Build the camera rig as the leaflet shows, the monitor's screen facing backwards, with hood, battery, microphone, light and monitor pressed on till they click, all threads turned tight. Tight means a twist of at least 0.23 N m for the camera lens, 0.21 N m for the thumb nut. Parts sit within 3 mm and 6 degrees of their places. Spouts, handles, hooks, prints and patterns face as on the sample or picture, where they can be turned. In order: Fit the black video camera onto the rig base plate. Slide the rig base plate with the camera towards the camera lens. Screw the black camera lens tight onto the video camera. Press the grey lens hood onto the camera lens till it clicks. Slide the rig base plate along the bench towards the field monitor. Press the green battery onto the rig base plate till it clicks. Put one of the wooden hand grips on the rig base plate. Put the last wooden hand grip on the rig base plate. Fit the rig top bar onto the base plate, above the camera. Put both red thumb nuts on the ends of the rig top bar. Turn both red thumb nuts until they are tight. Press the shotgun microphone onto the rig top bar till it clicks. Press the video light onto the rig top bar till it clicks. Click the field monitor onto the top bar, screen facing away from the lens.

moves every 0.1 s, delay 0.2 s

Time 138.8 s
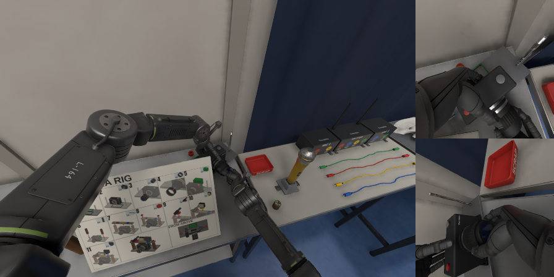C544 R519652360430509571555570546050t512506604i520569605m505569605r491536547l482535543e568626251 L507645373553580472544446428081t513510603i518411604m503410605r489410602l476412586e447564317

R499500500482499520500
R499500500482500520500
R499500500482500520500
R499500500482500520500
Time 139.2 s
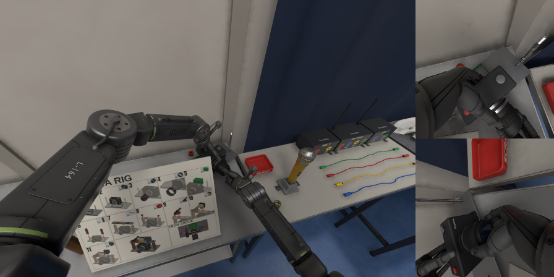C544 R519652360428507569537587531050t513506604i520569605m505569605r491536547l482535543e572624254 L507645373553580472544446428081t513510603i518411604m503410605r489410602l476412586e447564317

R499500500482500520500
R499501500482499521500
R499501500482499521500
R499500500481499520500
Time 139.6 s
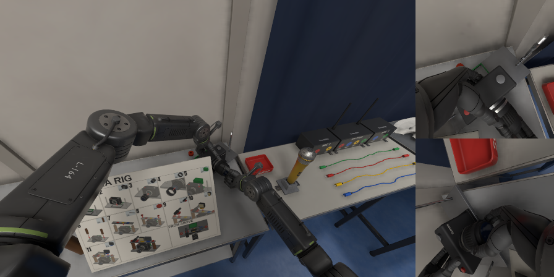C544 R518653360427504568517598513050t513506604i520569605m505569605r491536547l482535543e575622258 L507645373553580472544446428081t513510603i518411604m503410605r489410602l476412586e447564317

R499500500481500520500
R499500500481500520500
R499501499482500521500
R499501499482500521500t507519498m499493499
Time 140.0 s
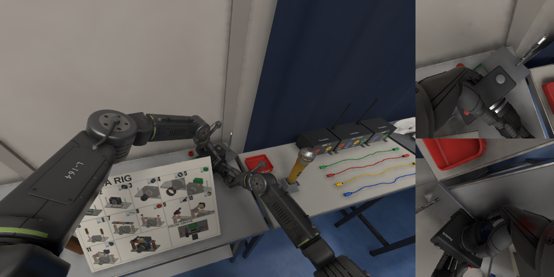C544 R518653360426500568492599491050t510506604i520569605m505569605r491536547l482535543e575621261 L507645373553580472544446428081t513510603i518411604m503410605r489410602l476412586e447564317

R498500499483500520500
R499500499487499514500
R499500499492499509500t509520498
hold
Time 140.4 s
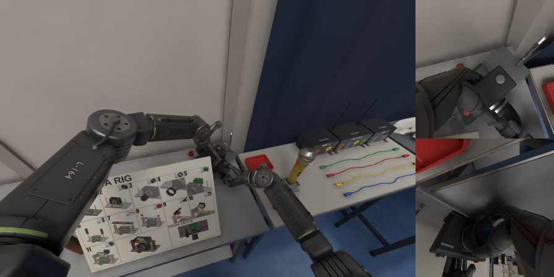C544 R518653360426497568474594476050t509506604i520568605m505569605r491536547l482535543e574620263 L507645373553580472544446428081t513510603i518411604m503410605r489410602l476412586e447564317

hold
R499499499499500501500t510520498m499492499
hold
hold
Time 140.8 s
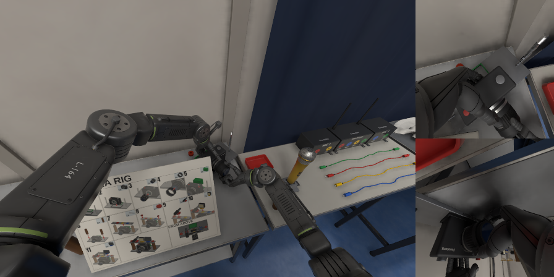C544 R518653359426497567470591471049t511507604i520568605m504569605r491536547l482535543e573620264 L507645373553580472544446428081t513510603i518411604m503410605r489410602l476412586e447564317

R499500499496500504500
R499500499493500508500
R499500499493500508500
hold
hold
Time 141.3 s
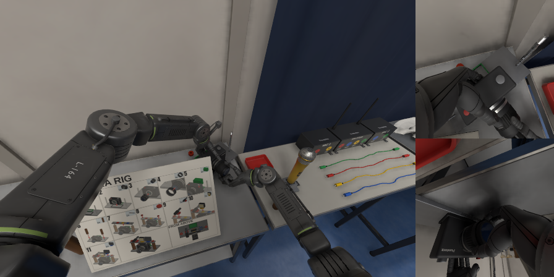C544 R518653359426496568465587467049t511506604i521568605m504569605r491536547l482535543e573620264 L507645373553580472544446428081t513510603i518411604m503410605r489410602l476412586e447564317

hold
Rt510520498i497492499
hold
R499500499499500501500
R499500499496500505500
R499500499493500508500
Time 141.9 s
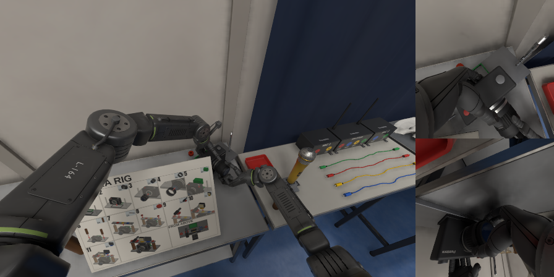C544 R518653359427496568464587466049t512506604i520568605m504569605r491536547l482535543e572620265 L507645373553580472544446428081t513510603i518411604m503410605r489410602l476412586e447564317

R499499499493500508500
hold
R500500499497500503500
R500500499
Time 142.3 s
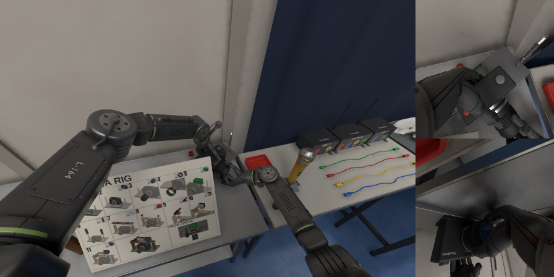C544 R518653359427495568458582461050t512506604i519568605m504569605r491536547l482535543e572619266 L507645373553580472544446428081t513510603i518411604m503410605r489410602l476412586e447564317

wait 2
Rt506510500i499496500m500497500
Rt499500500i500499500m500499500
R500500500498500501500t500499500i500501500m500501500
Rt500499500i500502500m500502500
Rt501499500i500503500m500503500
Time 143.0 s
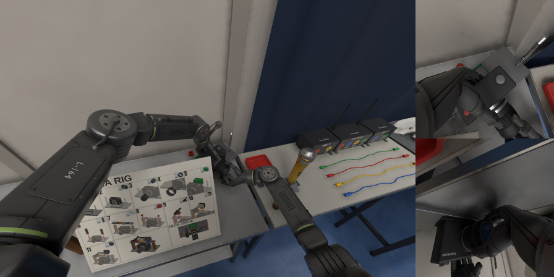C544 R518653359427495568458581460052t510504604i519569605m504569605r491536547l482535543e571619266 L507645373553580472544446428081t513510603i518411604m503410605r489410602l476412586e447564317

Rt501498500i500503500m500503500
Rt502493500i500509500m500509500r500500502l500500502
Rt502490500i500512500m500512500r500499503l500499503
Rt501493500m501510500r500498506l501497504
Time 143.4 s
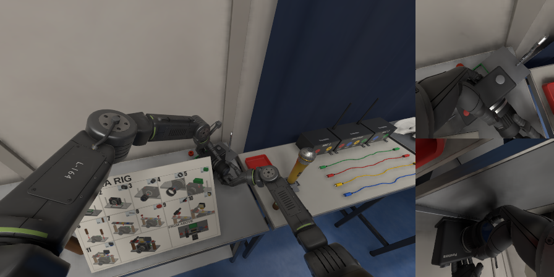C544 R518653359427495568457581459057t511502604i519572605m504572605r491536547l482535543e571619266 L507645372553580472544446428081t513510603i518411604m503410605r489410602l476412586e447563317

Rt501498500l501499504
R503499495r500500503l500500503 L499498500
R512500486r500500502l500500502 L495494504
R519500479502499498500r500500502 L492486507501500500500
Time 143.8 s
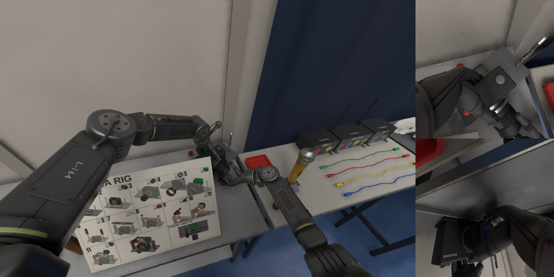C544 R518653359427495568457581459076t512495604i519583605m505584606r492534553l482533548e571619266 L507645372553580472544446428081t513510603i518411604m503410605r489410602l476412586e447563317

R520499478505498493500l500500501 L492472507
R515498483508496487500 L494460504
R509497490511494482500r500500501 L496452502
R503497496512494480500 L497452501
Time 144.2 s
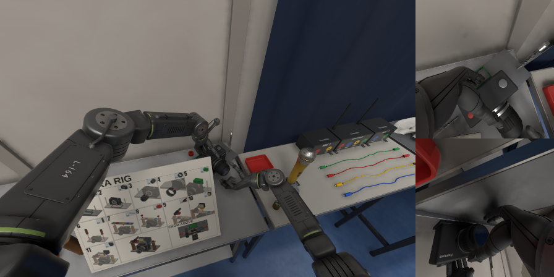C544 R523653354426496567461583461076t513495604i519583605m505584606r492534555l482533549e577621259 L505640375553580473544446428081t513510603i518411604m503410605r489410602l476412586e444560317

R501497500513494478500 L498458500
R499496501513494478500 L499468499
R499496501513494478500
R499495501513493478500 L500490499
